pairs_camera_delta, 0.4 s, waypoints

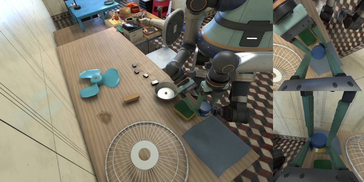R 294 82 628, 54 82 -19, -83 48 -28, 58. L 292 61 600, 11 65 75, 99 -14 -2, 50. Camera 647, -11 -65 -75

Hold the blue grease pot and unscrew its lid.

R: position x=+0 y=+0 z=+0 rotation rx=-0.4 ry=-0.1 rz=+0.2 grip=-10 | L: position x=+1 y=+0 z=+0 rotation rx=-5.9 ry=-33.0 rz=-39.0 grip=-10
